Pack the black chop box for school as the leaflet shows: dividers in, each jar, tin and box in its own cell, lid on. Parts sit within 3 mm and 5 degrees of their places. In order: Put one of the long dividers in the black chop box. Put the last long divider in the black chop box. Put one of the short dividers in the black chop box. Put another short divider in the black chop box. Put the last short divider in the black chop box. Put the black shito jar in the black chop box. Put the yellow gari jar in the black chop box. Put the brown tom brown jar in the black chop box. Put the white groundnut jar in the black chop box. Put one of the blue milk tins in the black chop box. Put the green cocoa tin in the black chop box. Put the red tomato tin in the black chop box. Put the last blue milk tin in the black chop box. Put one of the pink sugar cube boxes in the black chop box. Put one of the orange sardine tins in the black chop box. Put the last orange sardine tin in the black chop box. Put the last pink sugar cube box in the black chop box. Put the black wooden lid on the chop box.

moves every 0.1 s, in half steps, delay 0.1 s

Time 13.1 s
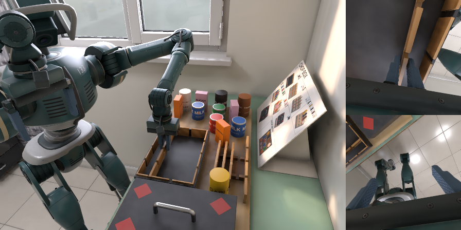C532 R425576366499600501440500420110e361535330 L485648428500600499404501527015e507566495

L500484500
L500466500
L500450500
L506448497
L520466492
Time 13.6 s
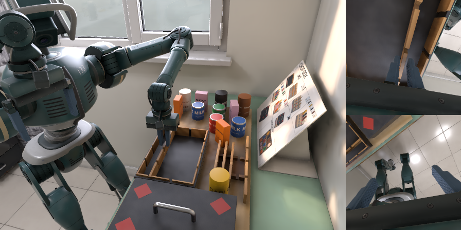C532 R425576366499600501440500420110e361535330 L485641428501600499404501527015e506563497

L543486487
L576496479e502502493
L603500473e503502483
L620502468
L627500464
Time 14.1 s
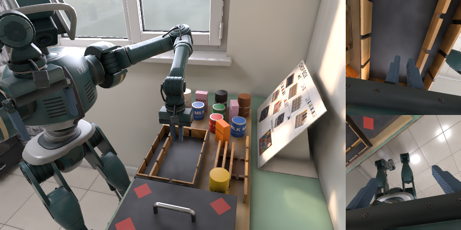C532 R425576366499600500440500420110e361534330 L501637424500600499404500527015e506562496

L630500464
L629500465
L630500464
L625500464
L612500467
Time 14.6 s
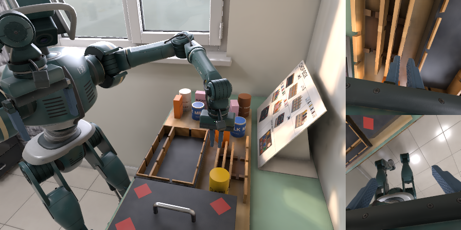C532 R425576366499600500440500420110e361534330 L538637414500600499404500527015e508568479

L594502472
L569510480
L543518487
L520514492
hold
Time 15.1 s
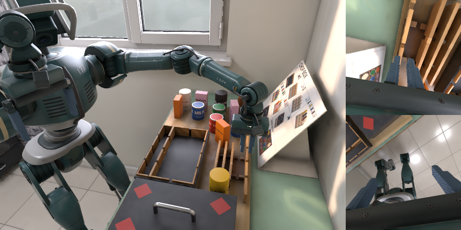C532 R425576366499600500440500420110e361534330 L557639409500600499404500527015e506575464

L501500499
hold
hold
L500512500
L501526501501500499500
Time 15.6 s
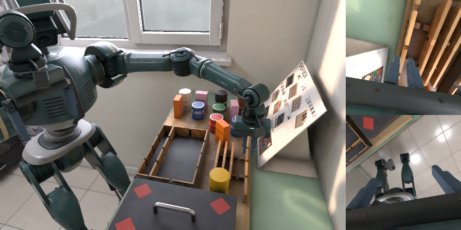C532 R425576366499600500440500420110e361534330 L558639409500600499404501527015e506575462

L501540501
L500542500
L500534500
L500520500500500500485
L500510500
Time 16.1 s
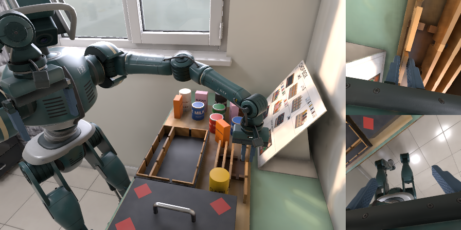C532 R425576366499600500440500420110e361534330 L558648409501600500404501527015e506580461

hold
hold
L501500499
L501488499
L501470499
L501440499
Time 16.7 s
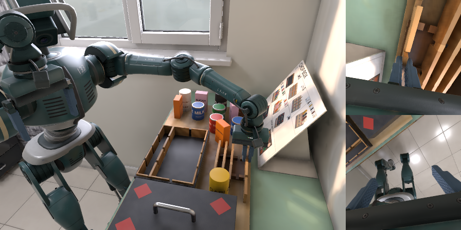C532 R425576366499600501440500420110e361534330 L558648409500600500404500527007e506580461

L500416500
L490400504e498438521
L474396510
L450398516
L423410523
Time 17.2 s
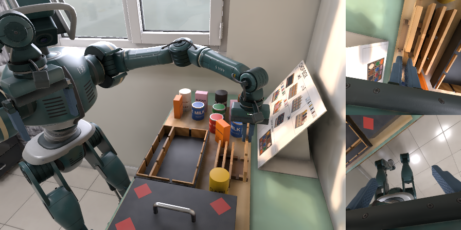C532 R425576366499600501440500420110e361534330 L554624410501600500404501527007e506567466

L401432529
L386458532
L380494535
L378524534e492492568
L387552531e495504554
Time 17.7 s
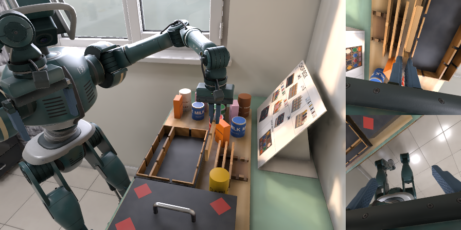C532 R425576366499600501440500420110e361534330 L526613418502600500404502527007e505556488

L396572529e500516538
L413586524500500503500e505524526
L433588519e507528513
L459568511e506522503
L480544505
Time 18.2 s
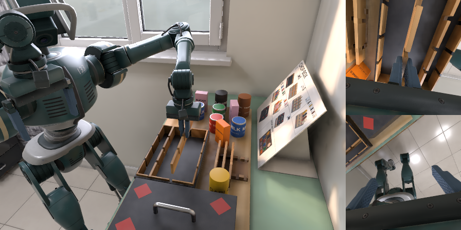C532 R425576366499600500440500420110e361534330 L503632424501600500404501527007e505560497

L493520501
L499506501
hold
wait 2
L500502500
L500506500499500501500
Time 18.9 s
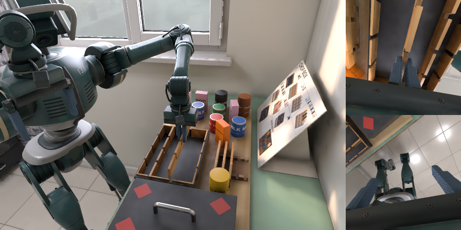C532 R425576366499600500440500420110e361535330 L502636424501600499404501527007e505562497

L501508501
L501506501
L500504500
L500506500
L500500500500500500500
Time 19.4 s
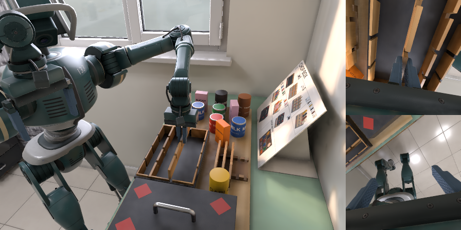C532 R425576366499600500440500420110e361535330 L502637425500600499404501527007e506562497

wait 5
L501500499
L504502499
L504502499
L506502500
L506504500
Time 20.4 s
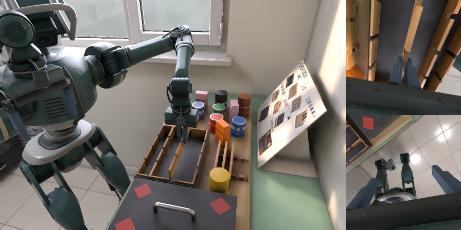C532 R425576366499600500440500420110e361535330 L502637424500600499404500528007e506562496

hold
L503502500
hold
L501502501
hold
L500504500501500499500
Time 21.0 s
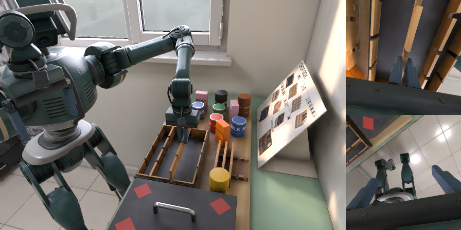C532 R425576366499600500440500420110e361535330 L503638425500600500404500527007e506563496

L499504499504500499500
L499504496
L500504494
L500512497497500500500
L501518499494500500500
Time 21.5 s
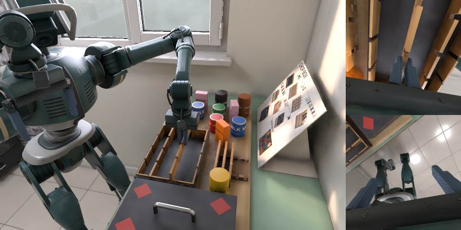C532 R425576366499600500440500420110e361535330 L503639424500600502404500527007e506563494

L501514501
hold
hold
hold
L500512500
L500522500
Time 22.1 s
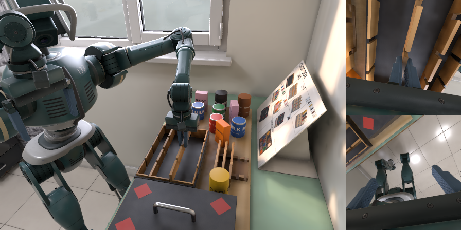C532 R425576366499600500440500420110e361535330 L503642424500600499404501527007e506565495

L500526500
L501524499499500501500
L501520499
L501512499
L502506496
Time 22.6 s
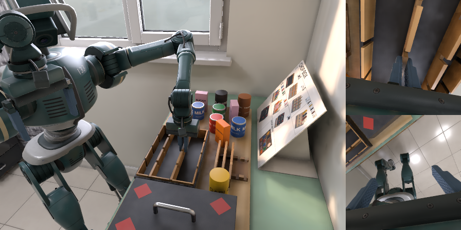C532 R425576366499600500440500420110e361535330 L503648424500600499404500527007e507567494

hold
hold
hold
L501500499500500500500
hold
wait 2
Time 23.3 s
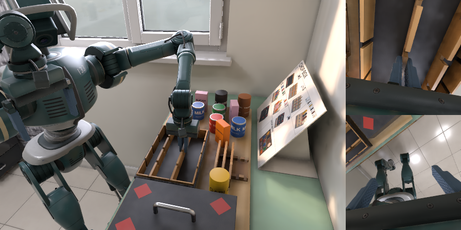C532 R425576366499600501440500420110e361535330 L503648424500600499404500527007e507567494

L500500500
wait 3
L500500500500500500510
L500500500500500500508
hold
hold
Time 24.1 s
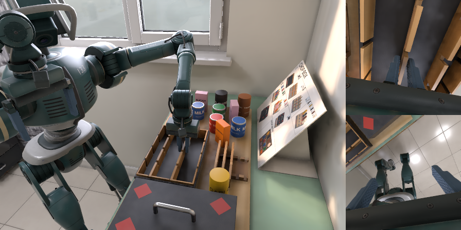C532 R425576366499600500440500420110e361535330 L503648424500600499404500527015e507567494

L500498500
L501490499
L501476499
L501458499
L501448499
L506458495
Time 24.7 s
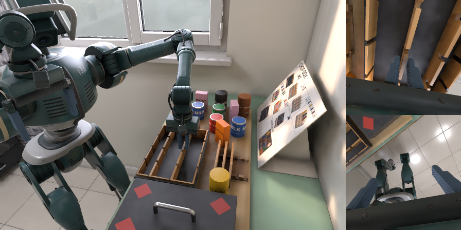C532 R425576366499600500440500420110e361535330 L503643424500600499404500527015e507565495

L513476485
L532492467
L551498450
L569500433e505502432
L576500426e502502422
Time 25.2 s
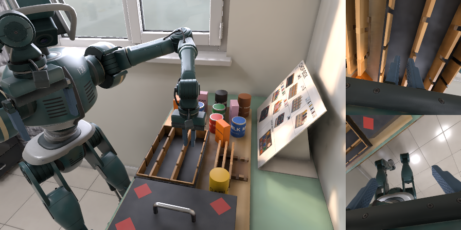C532 R425576366499600500440500420110e361535330 L510637417500600499404500527015e507564490

L573502429
L563504439
L545512458
L528516474
L513512488
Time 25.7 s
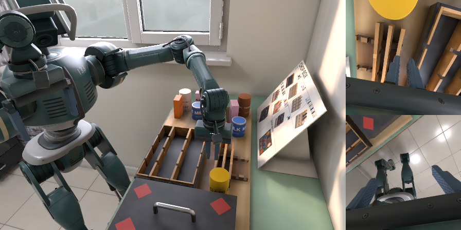C532 R425576366499600500440500420110e361535330 L527638401499600500404499527015e507567471

hold
hold
L500502500
L501512501499500499500
L501524501
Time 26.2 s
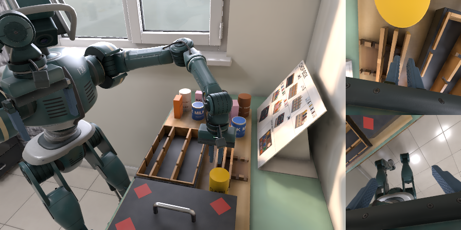C532 R425576366499600500440500420110e361535330 L529639399500600499404500527015e506568469

L500536500
L501544499
L500536500
L500522500500500500485
hold
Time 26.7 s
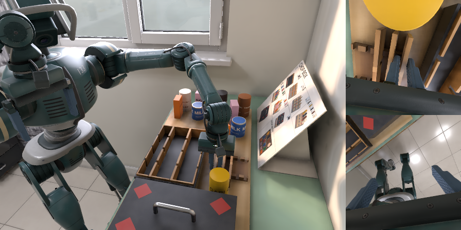C532 R425576366499600501440500420110e361535330 L529648399500600499404500527015e507573468

L500502500
hold
L500498500
L500486500
L500468500
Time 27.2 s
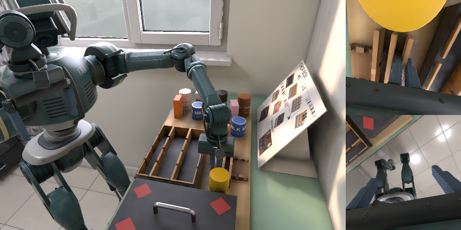C532 R425576366499600501440500420110e361535330 L529649399500600499404500527007e507573468

L500442500
L497424506500494500500
L492428518500478500500
L485448533500460500500
L477474551501436501500e498468554
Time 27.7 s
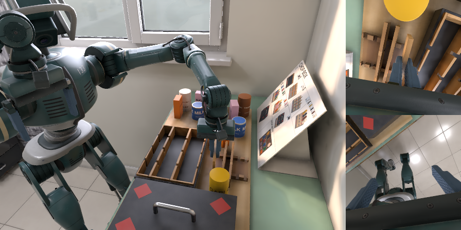C532 R425576366499600501440500420110e361535330 L528633402501600499401501516007e507566472

L469492567501416501500
L463498575501406501500
L460500578501404501500
L462500579501402501500
L465500576500404500500e486490576
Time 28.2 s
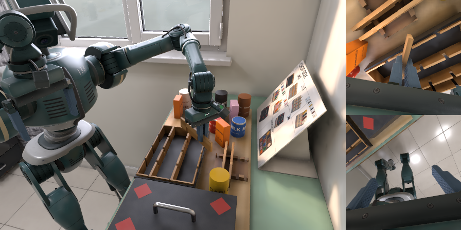C532 R425576366499600501440500420110e361535330 L518631420501600499419500441007e506560490

L468500568499414501500e483490570
L472502556500428503500e485496555
L482508536501452501500e492504535
L491514519503474500500
L497522508501488501500
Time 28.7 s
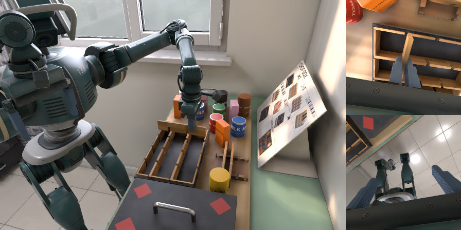C532 R425576366499600501440500420110e361535330 L511632435501600500471500404007e502559507

L500526503
L500518500e504516502
hold
hold
hold
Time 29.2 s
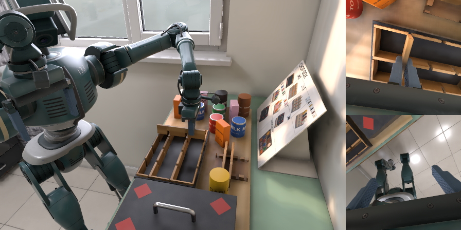C532 R425576366499600501440500420110e361535330 L511636435500600499473500404007e503562507

L500500500
L500504500
L500508500501500499500
L501508499
hold
L500504500
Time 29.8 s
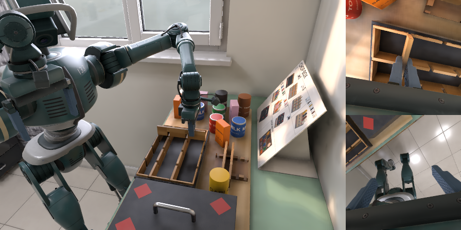C532 R425576366499600501440500420110e361535330 L511637435501600500473500404007e503562506

L499504501
L499504501
L500500500
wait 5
L499500499
L499502496
L499502496
L499502496
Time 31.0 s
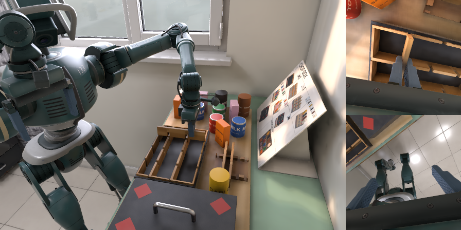C532 R425576366499600500440500420110e361535330 L511638434501600500473500404007e503562505

L499504496
L499504496
L499502499
L497502500
hold
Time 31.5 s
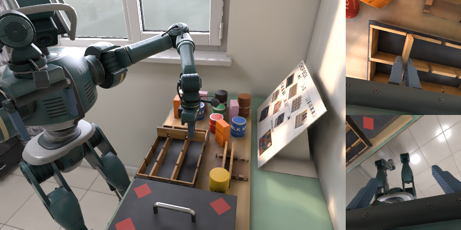C532 R425576366499600500440500420110e361535330 L511638434501600500473501404007e504562505

L499504501500500503500
L500506500500500506500
L501508499501500507500
L504506499
L506504497
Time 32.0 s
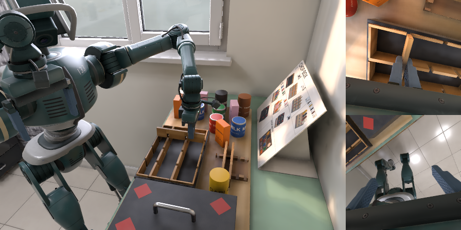C532 R425576366499600500440500420110e361535330 L511640434497600501473500404007e504563504

L504508499499500496500
L500514500497500491500
L500512500
hold
hold
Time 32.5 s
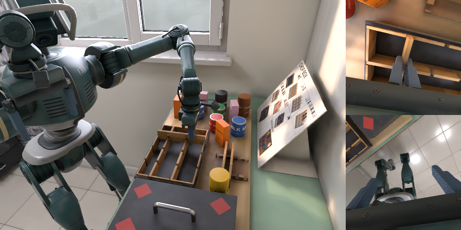C532 R425576366499600500440500420110e361535330 L511642434501600500473500404007e504564504

hold
L501502499
L500506497
L500508497
L500510500
L500510500
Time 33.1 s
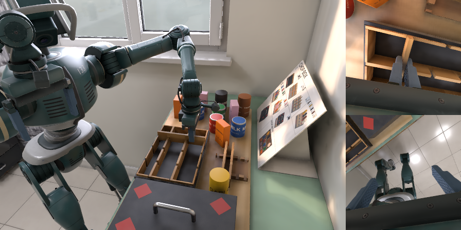C532 R425576366499600500440500420110e361535330 L511643434501600500473500404007e504564504

L500512500
L500510500
L500510500
L499512499
L499512499
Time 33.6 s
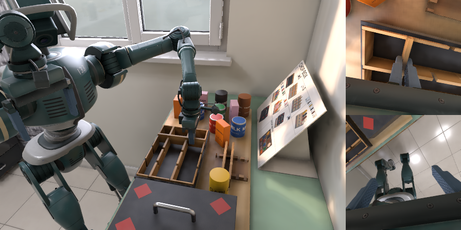C532 R425576366499600500440500420110e361535330 L511646434501600500473500404007e505565504

L500510500
L501510499
L501510499
L500500500
hold
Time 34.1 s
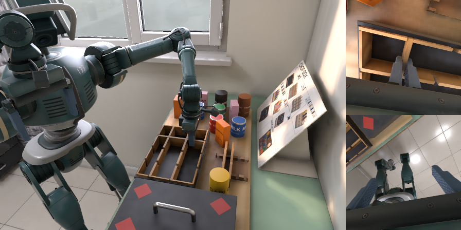C532 R425576366499600500440500420110e361535330 L511648434501600500473500404007e505566503

hold
hold
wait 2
L500500500500500500510
L499500499500500500508
hold
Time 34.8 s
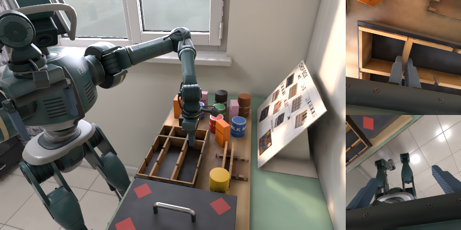C532 R425576366499600500440500420110e361535330 L511648434501600500473500404012e505566503

L500500500
hold
L500490500
L500476500
L500458500
L500446500
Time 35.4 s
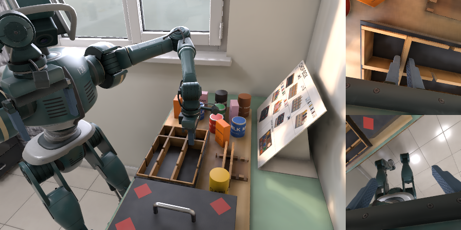C532 R425576366499600501440500420110e361535330 L511643434501600500473500404015e504565504

L505454493500508500500
L509474483500520500500
L521492467500542500500
L533498447500566500500
L544500432501584499500e514500427
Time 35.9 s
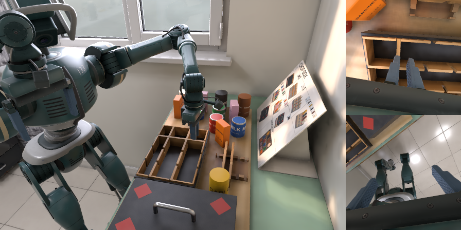C532 R425576366499600500440500420110e361535330 L514637429501600499452500412015e505563502

L548500423501594499500e512502418
L550500418500600500500e509510415
L553500419500602500500e505518414
L551500423499598499500
L544502429499588499500
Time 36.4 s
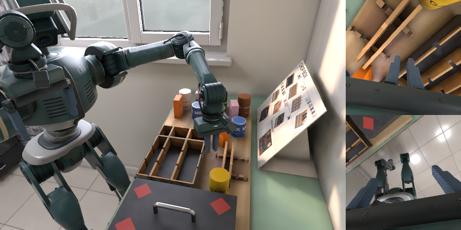C532 R425576366499600500440500420110e361535330 L529637406500600500401500489015e507566476

L536506445499570499500
L524516464499548499500
L515516481499526499500
hold
hold
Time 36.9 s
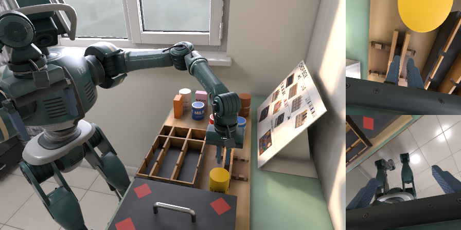C532 R425576366499600500440500420110e361535330 L535639397500600499404501528015e506571466

hold
L500502500
L500512500
L501524501
L501538501
L500542500
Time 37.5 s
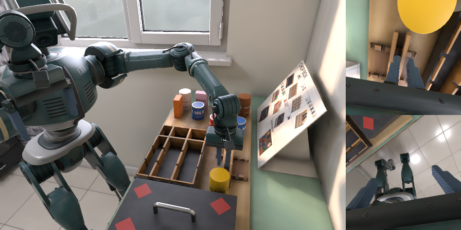C532 R425576366499600500440500420110e361535330 L535642398501600499404501527015e506572466

L500534500
L501520501500500500485
L500510500
hold
hold
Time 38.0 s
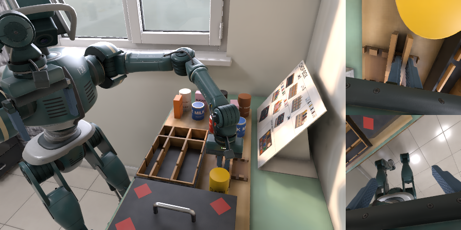C532 R425576366499600500440500420110e361535330 L535649398501600499404501527008e506576465

L500498500
L500488500
L500470500
L500442500
L501416501
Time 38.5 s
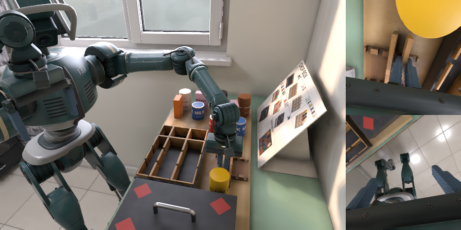C532 R425576366499600501440500420110e361535330 L535645398501600499404501527007e506573466

L500400500
L499402501e493450498
L499418501
L497440500501496501500
L490468507501484501500
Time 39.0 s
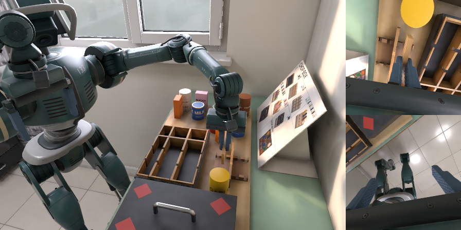C532 R425576366499600500440500420110e361534330 L535623398501600498404501527007e505563467

L480486513500468500500
L466496526500446500500
L456498532500426500500
L448502538501414501500
L443502542501408501500e495474548
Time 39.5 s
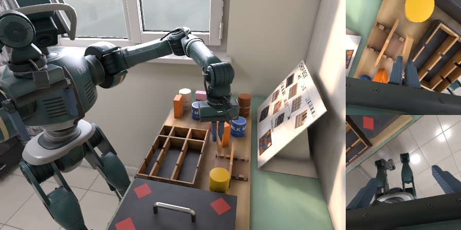C532 R425576366499600501440500420110e361535330 L528618402501600499401501489007e505559474

L440500542501404501500
L442504540500406500500
L445520538500410500500
L451538535500420503500
L462560527500438503500
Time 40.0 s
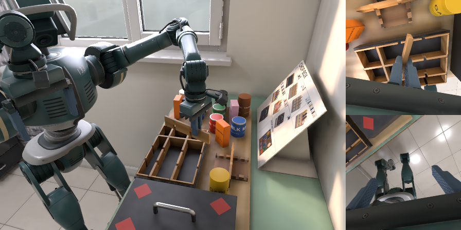C532 R425576366499600501440500420110e361535330 L512620413502600500442501418007e504554486

L475574517500458500500
L487564509500478500500e506516495
L496542501e503508494
L500518500
L500506500
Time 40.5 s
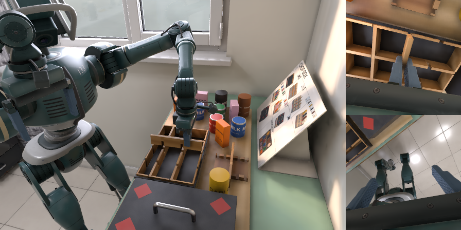C532 R425576366499600500440500420110e361535330 L506635417501600500473500404007e505557488

hold
hold
L500502500
L501504501
L501506501
L501506501
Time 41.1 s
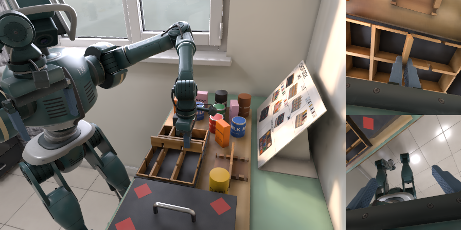C532 R425576366499600500440500420110e361535330 L506637417501600500473500404007e505558488

L500504500
L500504500
hold
L500506500
L500500500
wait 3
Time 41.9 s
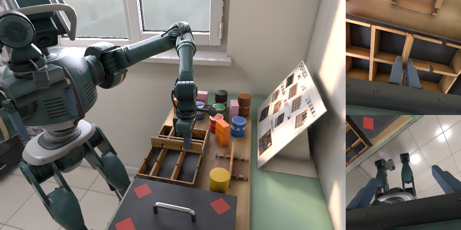C532 R425576366499600501440500420110e361535330 L507637417501600500473500404007e505558488

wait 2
L499500499
L499502496
L499502496
L499502496
L499504496
L497502497
